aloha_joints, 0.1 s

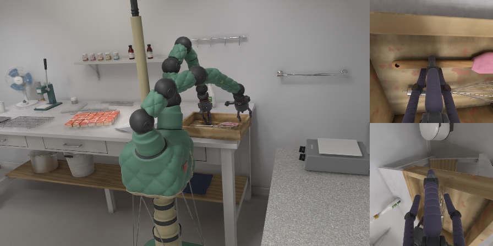R joints -55 61 25 52 12 30 19, 396 483 1014, 4 55 -83, 44 -76 -48, 66. L joints 79 -3 30 112 4 14 32, 130 581 930, 11 11 -99, 89 43 14, 27. Torso joints 292. Camera 725 -1412 1677, -34 88 -34, 94 33 -8
[1.371, -0.054, 0.529, 1.955, 0.071, 0.241, 0.567, 0.26, -0.955, 1.060, 0.437, 0.910, 0.202, 0.523, 0.335, 0.65, 0.292]

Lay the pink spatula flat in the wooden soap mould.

[1.370, -0.048, 0.535, 1.953, 0.068, 0.223, 0.570, 0.39, -0.958, 1.063, 0.443, 0.911, 0.221, 0.514, 0.319, 0.65, 0.292]
